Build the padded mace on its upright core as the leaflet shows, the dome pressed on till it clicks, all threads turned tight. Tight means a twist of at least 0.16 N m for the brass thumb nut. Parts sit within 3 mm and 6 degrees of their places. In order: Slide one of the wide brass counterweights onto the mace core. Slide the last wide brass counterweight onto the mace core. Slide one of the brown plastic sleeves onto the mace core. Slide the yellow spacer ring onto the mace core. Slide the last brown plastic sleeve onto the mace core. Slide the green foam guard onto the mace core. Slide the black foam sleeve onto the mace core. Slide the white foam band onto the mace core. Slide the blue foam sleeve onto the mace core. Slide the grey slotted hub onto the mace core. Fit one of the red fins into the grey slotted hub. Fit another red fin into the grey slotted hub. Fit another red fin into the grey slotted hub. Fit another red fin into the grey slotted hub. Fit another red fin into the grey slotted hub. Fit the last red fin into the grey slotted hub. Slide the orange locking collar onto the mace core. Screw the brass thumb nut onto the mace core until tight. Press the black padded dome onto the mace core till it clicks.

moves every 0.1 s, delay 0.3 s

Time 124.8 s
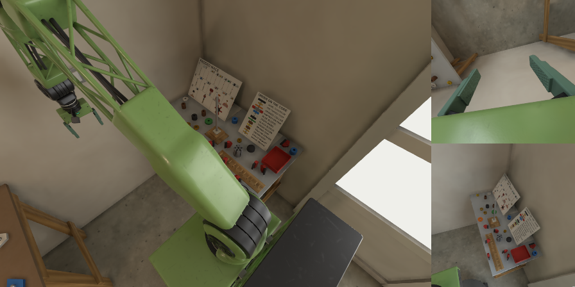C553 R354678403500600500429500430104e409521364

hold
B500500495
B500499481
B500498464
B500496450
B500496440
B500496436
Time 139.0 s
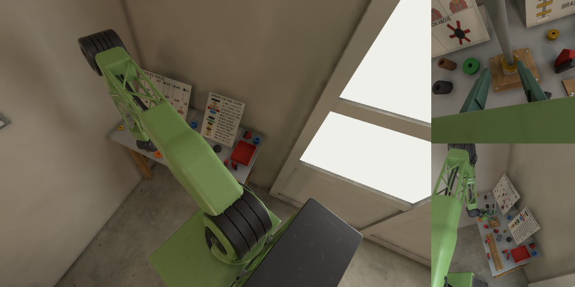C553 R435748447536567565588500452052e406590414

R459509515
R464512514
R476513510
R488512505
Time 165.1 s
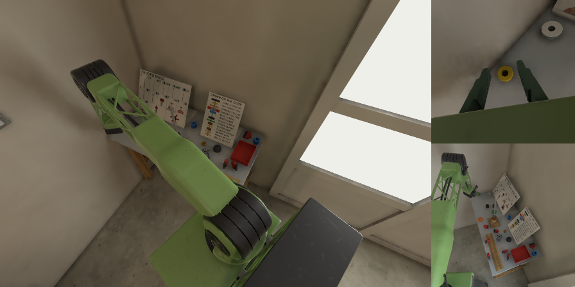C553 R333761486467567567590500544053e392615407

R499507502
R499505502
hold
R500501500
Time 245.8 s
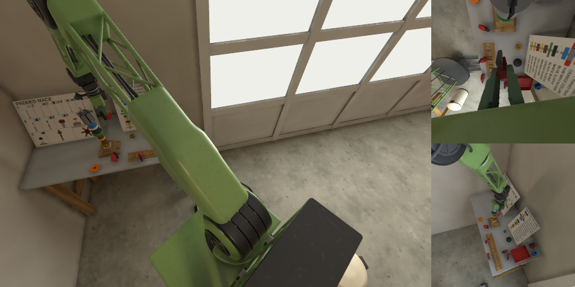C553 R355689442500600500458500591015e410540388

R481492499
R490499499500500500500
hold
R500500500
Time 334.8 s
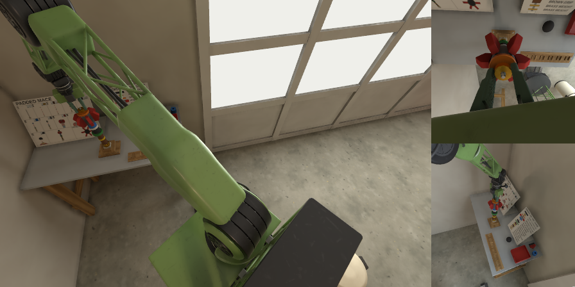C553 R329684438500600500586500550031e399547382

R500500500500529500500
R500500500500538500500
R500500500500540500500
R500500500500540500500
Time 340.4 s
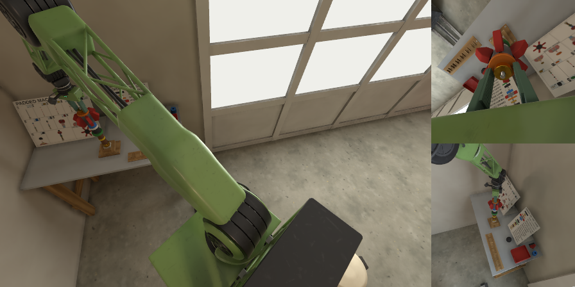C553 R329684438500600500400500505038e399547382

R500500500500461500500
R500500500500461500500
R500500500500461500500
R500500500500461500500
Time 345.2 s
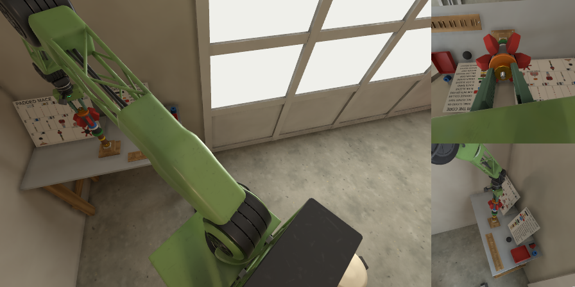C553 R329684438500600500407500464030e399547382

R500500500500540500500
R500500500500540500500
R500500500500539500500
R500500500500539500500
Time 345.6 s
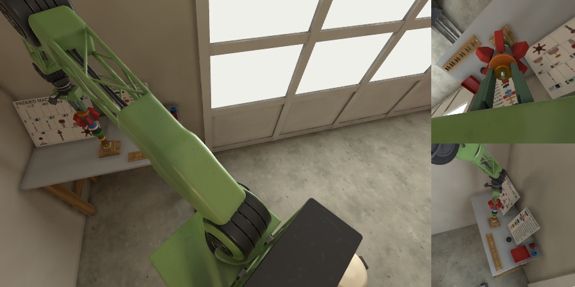C553 R329684438500600500405500530030e399548382

R500500500500539500500
R500500501500539500500
R500500501500539500500
R500500500501539500500
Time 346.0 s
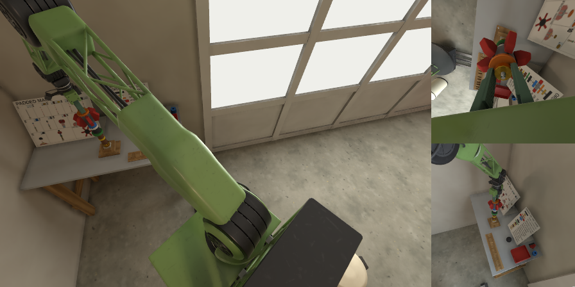C553 R329684438500600500433500575030e399548382

R500500500501530500500
R500500500500514500500
hold
hold
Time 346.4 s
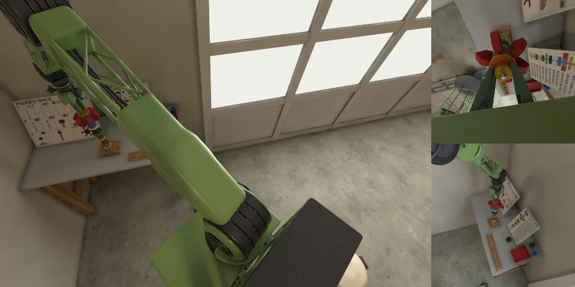C553 R329684438500600500487500599030e399548382

R500500500501500500510
R500500500500500500507
hold
hold
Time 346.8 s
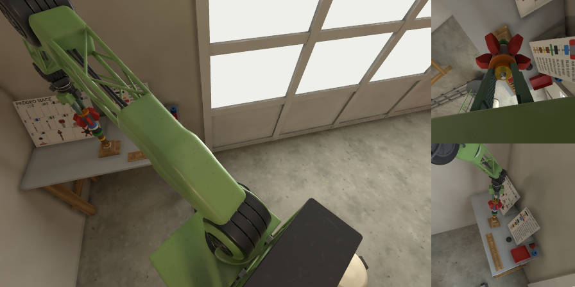C553 R329684438500600500500500600030e399548382

R500500500501497500500
R500500500501483500500
R500500500500468500500
R500500500499462500500
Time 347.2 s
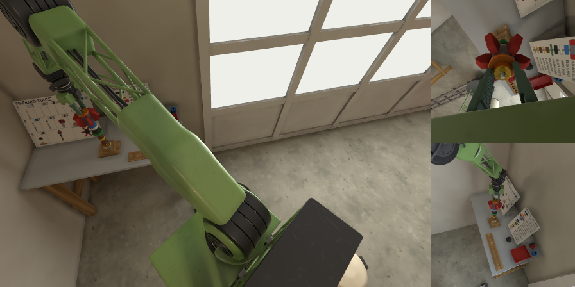C553 R329684438500600500499500600038e399547382

R500500500500461500500
R500500500500461500500
R500500500500461500500
R500500500500461500500
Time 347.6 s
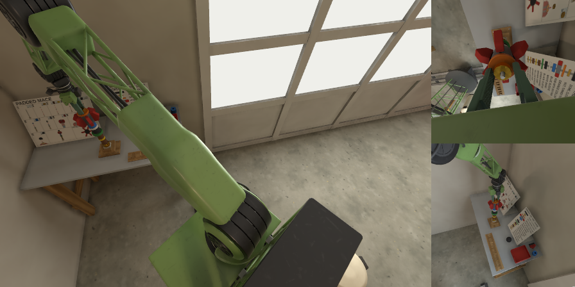C553 R329684438500600500460500592038e399548382

R500500500500461500500
R500500500500461500500
R500500500500461500500
R500500500500461500500
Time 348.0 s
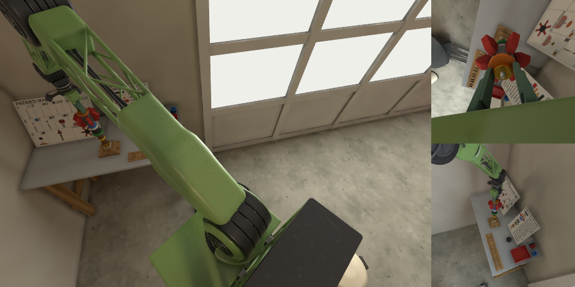C553 R329684438500600500415500553038e399547382

R500500500500461500500
R500500500500461500500
R500500500500461500500
R500500500500461500500
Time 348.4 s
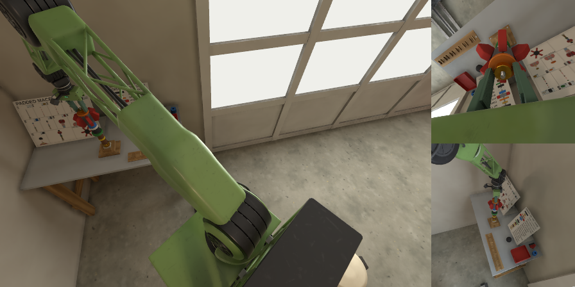C553 R329684438500600500400500495038e399547382

R500500500500461500500
R500500500500461500500
R500500500500461500500
R500500500500461500500
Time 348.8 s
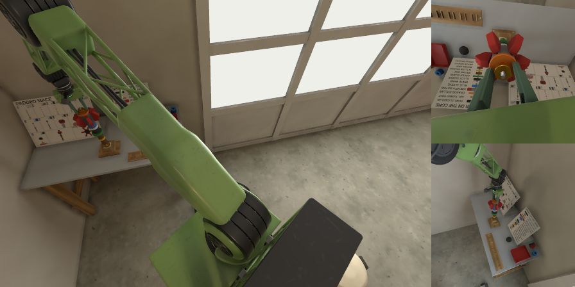C553 R329684438500600500425500434038e399547382

R500500500500461500500
R500500500500461500500
R500500500500461500500
R500500500500461500500
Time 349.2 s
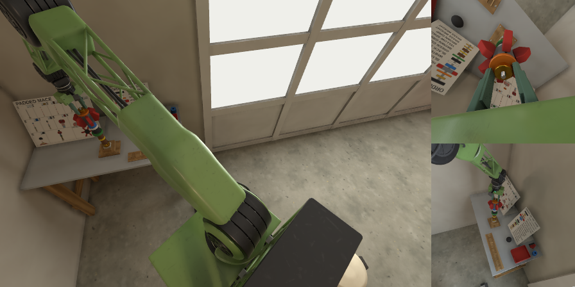C553 R329684438500600500476500403038e399547382

R500500500501461500500
R500500500501461500500
R500500500500461500500
R500500500500461500500
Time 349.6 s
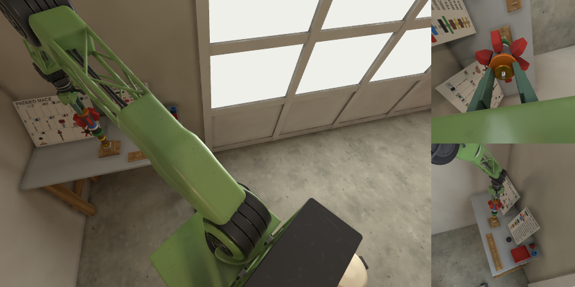C553 R329684438500600500528500404038e399548382

R500500500500461500500
R500500500500461500500
R500500500500461500500
R500500500500462500500
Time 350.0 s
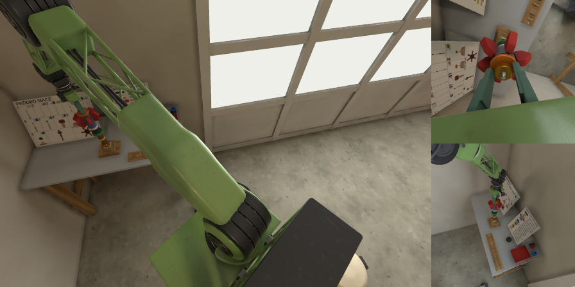C553 R329684438500600500578500437038e399547382

R500500500500475500500
R500500500500491500500
hold
R500500500500500500487
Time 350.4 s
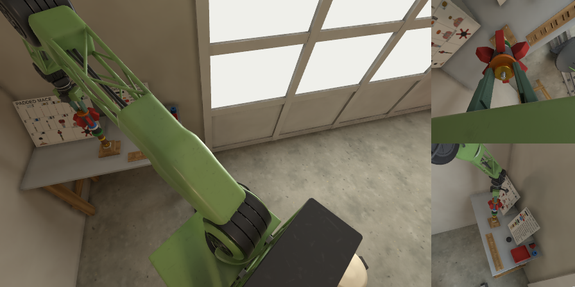C553 R329684438500600500600500496038e399547382

hold
hold
hold
hold
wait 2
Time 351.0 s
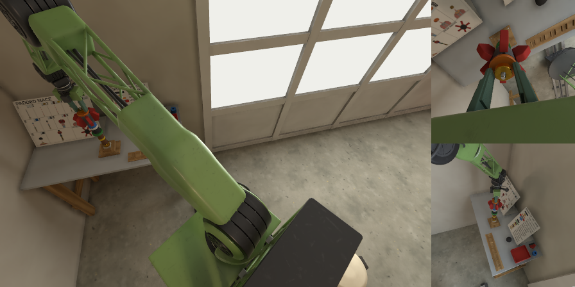C553 R329684438500600500600500500038e399548382

hold
R500500500500501500492
R500500500500514500500
R500500500500530500500
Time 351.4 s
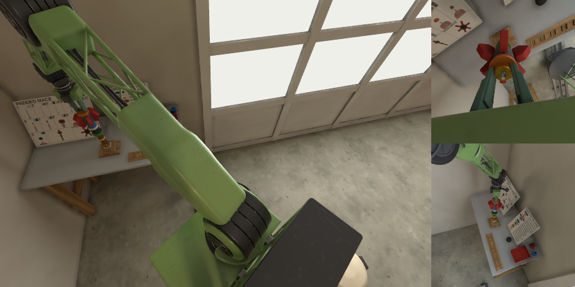C553 R329684438500600500600500500031e399548382

R500500500500538500500
R500500500500540500500
R500500500500541500500
R500500500500541500500
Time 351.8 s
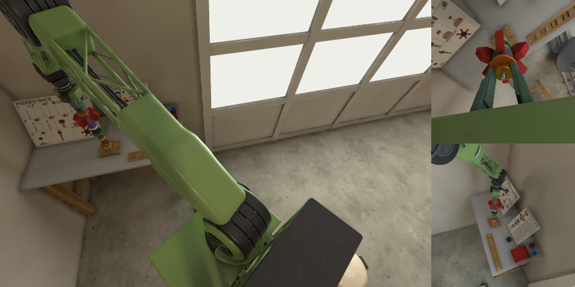C553 R329684438500600500597500478030e399547382

R500500500500540500500
R500500500500540500500
R500500500500540500500
R500500500500540500500
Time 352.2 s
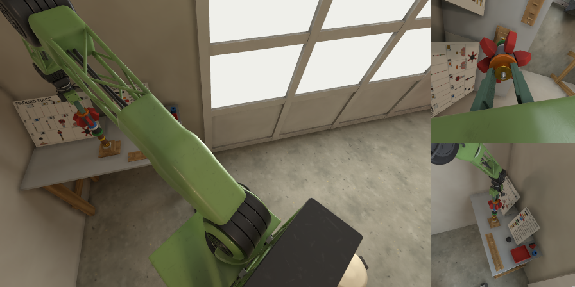C553 R329684438500600500560500420030e399547382

R500500500500541500500
R500500500500541500500
R500500500500540500500
R500500500500540500500
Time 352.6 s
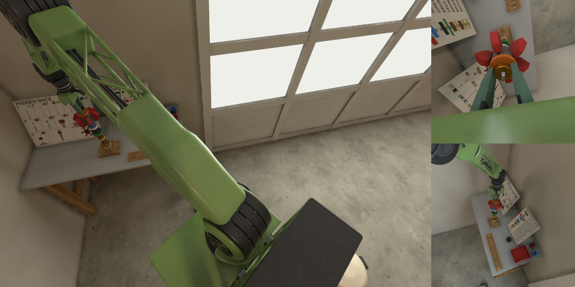C553 R329684438500600500510500401030e399547382

R500500500500540500500
R500500501500540500500
R500500501500541500500
R500500500500541500500
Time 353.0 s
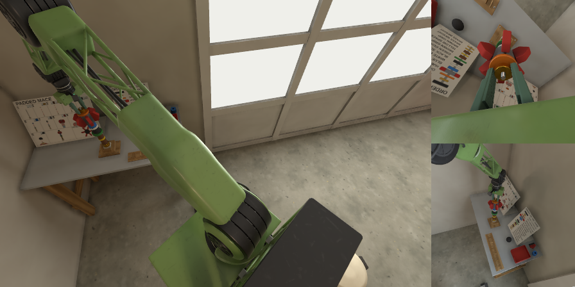C553 R329684438500600500450500413030e399548382

R500500500500540500500
R500500500500540500500
R500500500500540500500
R500500500501540500500
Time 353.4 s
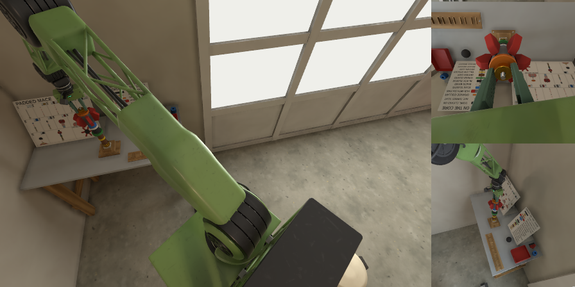C553 R329684438500600500409500459030e399548382

R500500500501541500500
R500500500500541500500
R500500501500540500500
R500500501500540500500
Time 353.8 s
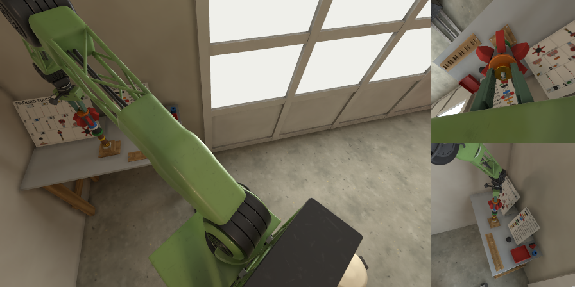C553 R329684438500600500404500527030e399548382

R500500500500540500500
R500500500501540500500
R500500500501538500500
R500500500500529500500
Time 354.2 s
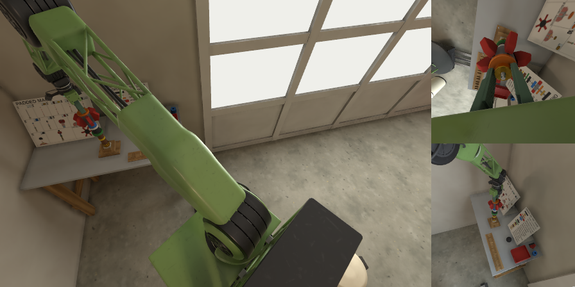C553 R329684438500600500438500578030e399548382

R500500501500521500500
R500500501500515500500
R500500500500511500500
R500500500501509500500
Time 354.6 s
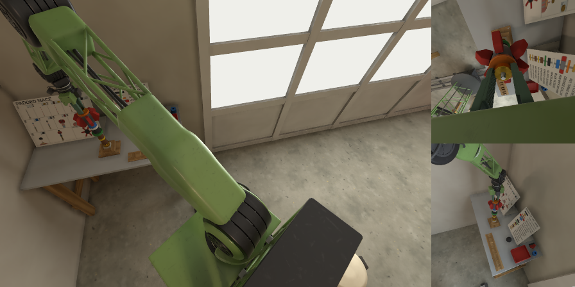C553 R329684438500600500479500598030e399548382

R500500500500507500500
R500500500500504500500
hold
hold
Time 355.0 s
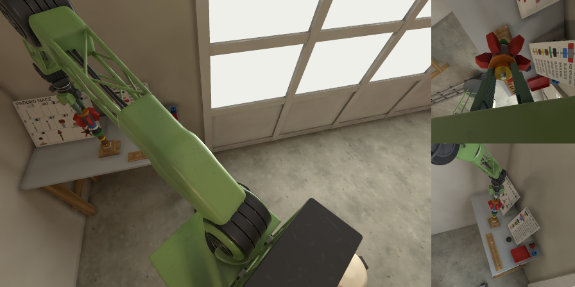C553 R329684438500600500497500600030e399548382

R500500500500501500513
hold
hold
hold
